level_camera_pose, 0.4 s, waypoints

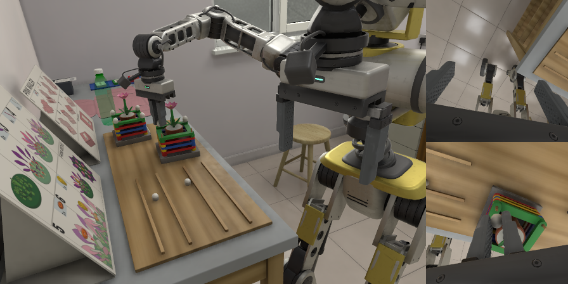R -178 325 838, 0 100 0, -79 0 61, 15. L 128 202 358, 0 100 0, -62 0 78, 110. Base. Camera 1355, -3 43 90, 100 7 0
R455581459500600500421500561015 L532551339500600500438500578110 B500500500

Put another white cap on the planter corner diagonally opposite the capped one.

R455584459500600500421500561000
